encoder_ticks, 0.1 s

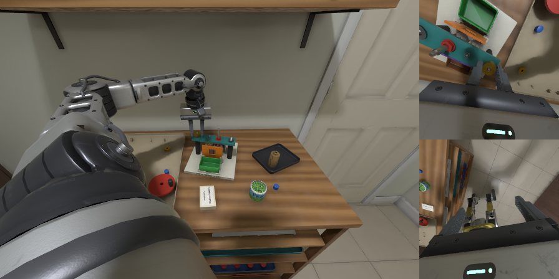R joints 138 45 -107 108 -54 97 -120, 361 -181 365, 0 0 -100, 0 -100 0, 110. L joints 31 85 -31 89 -94 89 -121, 371 529 129, 0 0 -100, -84 54 0, 29. Torso joints 451. Base. Head 53 37. Camera 92 69 498, 48 64 -60, 80 -60 0
3614,2560,829,3276,1439,3154,685,110,2395,3019,1690,3064,977,3061,670,29,451,0,0,2048,2654,2470

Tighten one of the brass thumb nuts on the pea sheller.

3614,2559,829,3276,1439,3154,685,110,2397,3016,1690,3061,975,3063,372,0,451,0,0,2048,2653,2470
